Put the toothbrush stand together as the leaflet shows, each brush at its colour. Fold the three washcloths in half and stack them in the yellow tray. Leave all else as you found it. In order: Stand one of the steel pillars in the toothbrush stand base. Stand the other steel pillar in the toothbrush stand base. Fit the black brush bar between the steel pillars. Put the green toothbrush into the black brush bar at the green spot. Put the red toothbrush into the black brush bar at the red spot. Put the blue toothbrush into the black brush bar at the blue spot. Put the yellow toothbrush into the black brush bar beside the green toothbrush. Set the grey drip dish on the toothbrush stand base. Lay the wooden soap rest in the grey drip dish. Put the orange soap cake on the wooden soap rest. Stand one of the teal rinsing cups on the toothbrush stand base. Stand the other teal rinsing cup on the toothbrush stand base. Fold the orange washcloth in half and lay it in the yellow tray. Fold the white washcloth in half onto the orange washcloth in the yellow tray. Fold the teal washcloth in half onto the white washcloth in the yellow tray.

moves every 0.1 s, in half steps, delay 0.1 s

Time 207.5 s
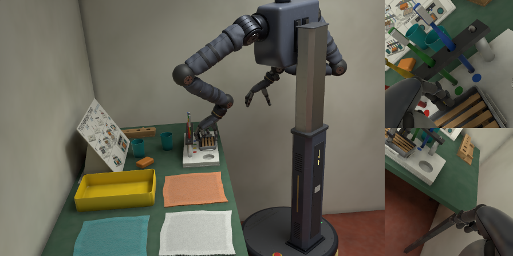C523 R576692782500600500400500507096t515488623i521606624m504606625r487607622l472604602e680649783 L503713723502600500600498500065t515495625i523417625m506414625r490458559l478460554e482617678

Li501490500m500494501r500500503l500500503
Li501489499r500500502l500500502
Lr500500502
Li501489499
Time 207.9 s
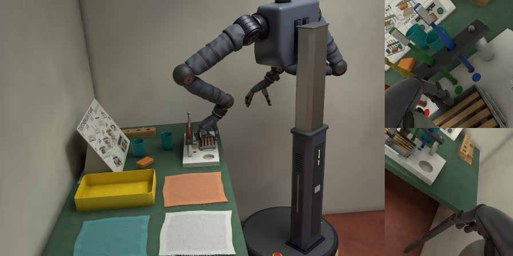C523 R576692782500600500400500507096t515488623i521606624m504606625r487607622l472604602e680649783 L504712723502600500600498500066t515494625i523415626m506412625r490459564l478460558e482617678

L493504500i500498500r500501501l501500501
Lt500496500i500504500m500499500
L496502499t500492500i499508501m500502500r500500498l501500499
L498498499m500502500r500500497l500500497
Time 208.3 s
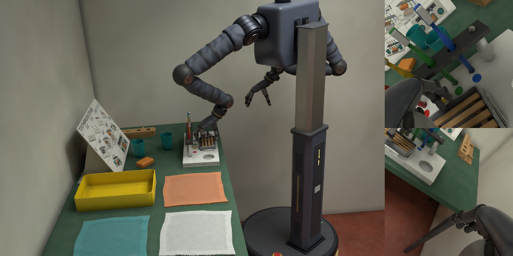C523 R576692782500600500400500507096t515488623i521606624m504606625r487607622l472604602e680649783 L503713723502600500600498500067t515494625i524409625m506415625r490460565l479461559e482617678

L500496500t500492500i500506500m500504500r500500497l500500497
L502494501500500500500t500493500i500505500m500504500r500500497l501500498
L504490501t500503500i500502500m500499501r500500502l500500502
L506488499r500500502
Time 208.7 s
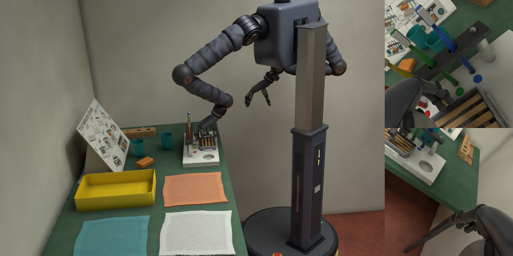C523 R575692782500600500400500507096t515488623i521606624m504606625r487607622l472604602e680649783 L503712723502600500600498500052t515484625i523416626m506419625r490460562l479461556e482616678

L504490501m500497500e497494505
L502494501r500500502l500500502
hold
L501500498
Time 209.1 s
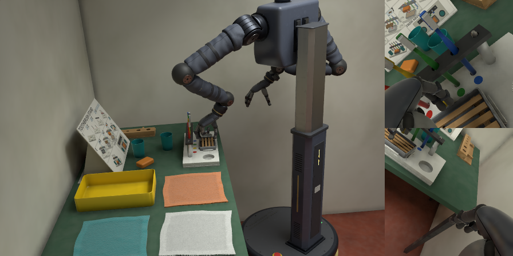C523 R576692782500600500400500507096t515488623i521606624m504606625r487607622l472604602e680649783 L504710723502600500600498500059t515490625i523416626m506416625r490460565l478461559e482615678

L500500500e505504489
Le514510473
Le522514462
Le525516461
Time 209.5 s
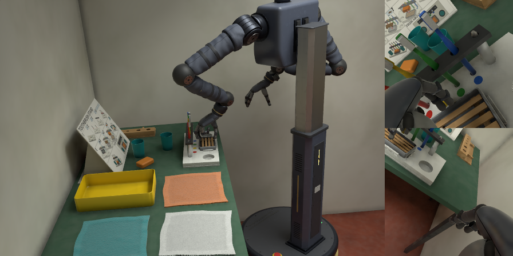C523 R576693782500600500400500507096t515488623i521606624m504606625r487607622l472604602e680649783 L504710723502600500600498500060t515490625i523416626m506415625r490460566l478461560e483616676

Le527516463
Le528516464
Le529514466
Le530516468
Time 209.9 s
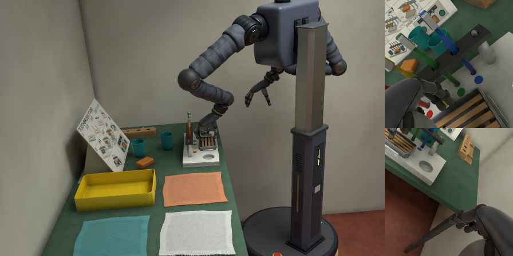C523 R576692782500600500400500507096t515488623i521606624m504606625r487607622l472604602e680649783 L504710723502600500600498500060t515490625i523416626m506415625r490460566l478461560e489620667

L502500501e532516469
Le535516468
Le536516469
Le536518469
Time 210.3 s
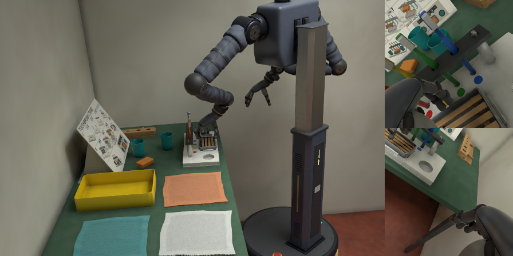C523 R576692782500600500400500507096t515488623i521606624m504606625r487607622l472604602e680648783 L504710723502600500600498500060t515490625i523416626m506415625r490460566l478461560e498624659

Le541518470
Le545518471
Le547520472
Le551522473
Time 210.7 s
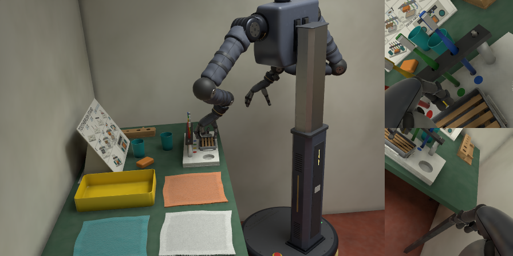C523 R576692782500600500400500507096t515488623i521606624m504606625r487607622l472604602e680648783 L504710723502600500600498500060t515490625i523416626m506415625r490460566l478461560e507628653

Le557522475
Le562522478
L503496492499500502500t500507500i500493500m500494500e551514480
L509490480493502503500e526500484
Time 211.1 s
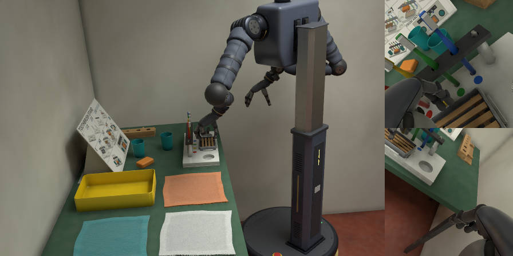C523 R576692782500600500400500507096t515488623i521606624m504606625r487607622l472604602e680649783 L504710723502600500600498500060t515490625i523416626m506415625r490460566l478461560e517632649

L514486470488504504500
L514484466486504502500
L513486458486506502500
L508490444486508502500
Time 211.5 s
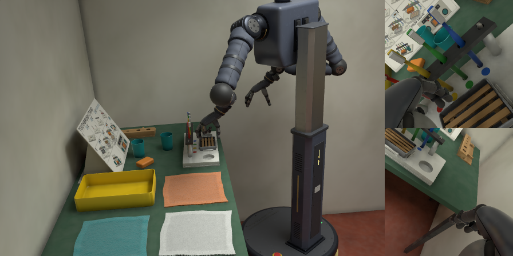C523 R576692782500600500400500507096t515488623i521606624m504606625r487607622l472604602e680649783 L507707716500600491600500497073t515497625i523409626m506410625r490460566l478461560e520629644

L504494432486508502500
L503496426487508501500
L503496426486510500500
L504496429484510501500
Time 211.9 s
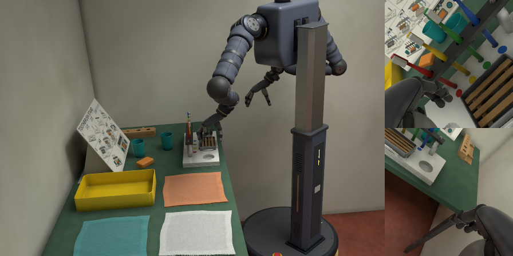C523 R576692782500600500400500507096t515488623i521606624m504606625r487607622l472604602e680649783 L508705703498598482600501492073t515497625i523409626m506410625r490460566l478461560e517620640

L503496431486508502500e474452489
L504496429486508502500
L490496434489512502500
L465498446496516499500
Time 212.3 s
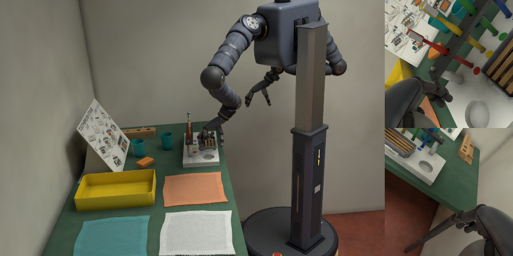C523 R576692782500600500400500507096t515488623i521606624m504606625r487607622l472604602e680649783 L508704685495596471599500484073t515497625i523409626m506410625r490460566l478461560e509607636

L445498456501520498500
L439498462501522498500
L438496463503522500500
L439496462503520500500
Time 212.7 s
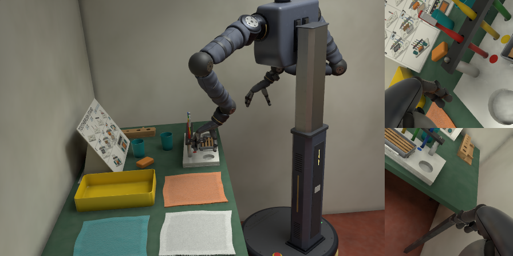C523 R576692782500600500400500507096t515488623i521606624m504606625r487607622l472604602e680649783 L498704677492596472596500471073t515497625i523409626m506410625r490460566l478461560e500595639

L435498471504520498500
L424500493508518496500
L417500510510516493500
L416500519512516494500
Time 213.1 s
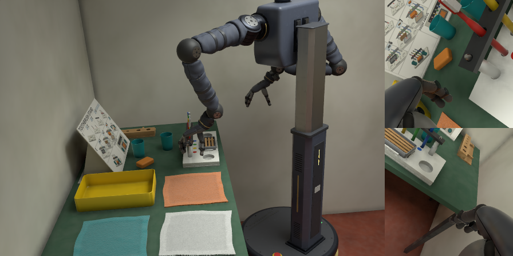C523 R576692782500600500400500507096t515488623i521606624m504606625r487607622l472604602e680649783 L481704672490597479589500455073t515497625i523409626m506410625r490460566l478461560e488581649

L416502519512516494500
L417502517512516494500
L417502517513516492500
L416502519513516492500
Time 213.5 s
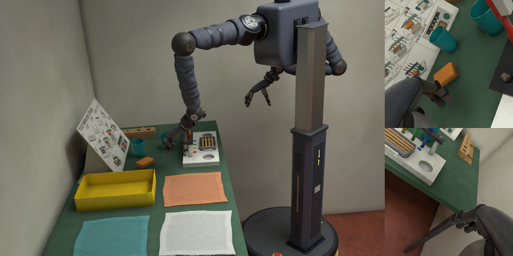C523 R576692782500600500400500507096t515488623i521606624m504606625r487607622l472604602e680649783 L463704676493599489583499444073t515497625i523409626m506410625r490460566l478461560e486579651

L419504521512514494500
L429508528508510496500
L441510532504506498500
L454510531504504498500
